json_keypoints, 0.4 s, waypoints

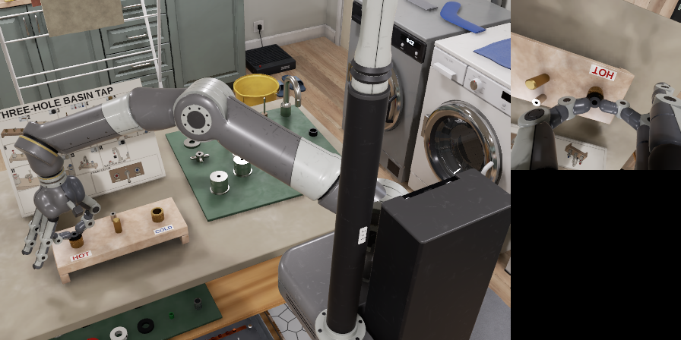R 545 524 95, 1 -4 -100, -23 97 -4, 12, tips 0 -20 159, 30 106 171, 0 15 160, -30 108 171. Base. Camera -552 558 1054, 71 -35 -61, -45 -89 -2
{"arm": {"points": [543.1, 529.3, 214.7, 548.3, 508.5, 95.5, 540.8, 539.8, 94.1], "thumb": [0.0, -20.3, 158.8], "index": [30.3, 106.3, 171.5], "middle": [0.0, 15.2, 160.1], "ring": [-30.3, 107.7, 170.5]}, "base": [0.0, 0.0, 0.000]}

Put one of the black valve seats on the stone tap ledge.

{"arm": {"points": [543.3, 529.6, 212.0, 547.0, 514.9, 92.5, 542.4, 534.3, 91.6], "thumb": [0.0, -8.4, 152.2], "index": [30.3, 108.4, 170.4], "middle": [0.0, -2.5, 150.2], "ring": [-30.3, 108.3, 170.3]}, "base": [0.1, 0.0, 0.000]}
